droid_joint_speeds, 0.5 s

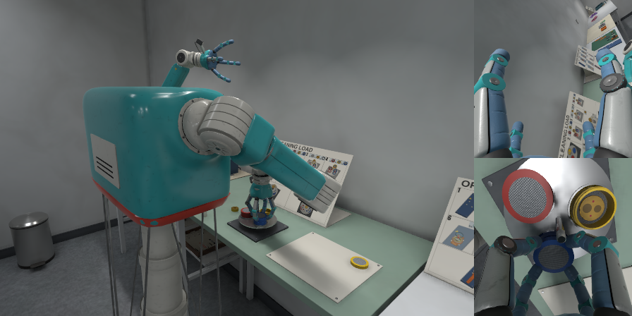R joints 50 23 -64 100 -125 95 -34, 367 -61 65, -1 1 -100, 37 -93 -2, 45, tips 0 -28 123, 29 0 122, 0 31 122, -29 0 122. L joints 53 57 3 113 -71 60 -94, 432 189 614, 37 -93 -7, -93 -37 5, 126, tips 0 73 123, 73 0 123, 0 -73 123, -73 0 123. Torso joints 576. Base. Camera -322 -720 532, 64 73 -26, 75 -66 0

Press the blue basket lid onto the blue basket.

[-0.03, -0.01, -0.03, -0.05, -0.03, -0.06, -0.03, 0.76, 0.000, 0.000, 0.000, 0.000, 0.000, 0.000, 0.000, 0.000, 0.000, 0.000, 0.000, 0.000, 0.00, 0.00, 0.00, -0.01, 0.00, 0.00, 0.00, 0.00, 0.000, 0.000, 0.000, 0.000, 0.000, 0.000, 0.000, 0.000, 0.000, 0.000, 0.000, 0.000, 0.000, 0.000, 0.000, 0.000]
